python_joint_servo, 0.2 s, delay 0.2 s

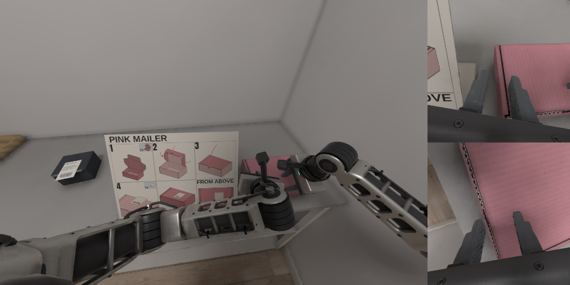R joints 32 43 -41 113 47 -88 -60, 445 -194 102, 29 13 -95, 91 26 32, 39. L joints 31 -4 -71 101 -25 -101 63, 430 -63 140, 81 10 -58, 5 -99 -10, 29. Torso joints 464. Base. Head 10 42. Camera 122 15 544, 73 13 -67, 17 -98 0
right.servo_j([0.564, 0.755, -0.719, 1.980, 0.825, -1.542, -1.041])
right.gripper.move(0.039)
left.servo_j([0.544, -0.064, -1.233, 1.762, -0.439, -1.766, 1.105])
left.gripper.move(0.029)
torso.move(0.464)
base.move(0.000, 0.000, 0.000)
head.move(0.175, 0.733)

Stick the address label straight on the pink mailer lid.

right.servo_j([0.604, 0.733, -0.582, 1.750, 1.035, -1.443, -1.233])
right.gripper.move(0.010)
left.servo_j([0.754, 0.005, -1.268, 1.988, -0.382, -1.925, 0.720])
torso.move(0.465)
head.move(0.173, 0.732)
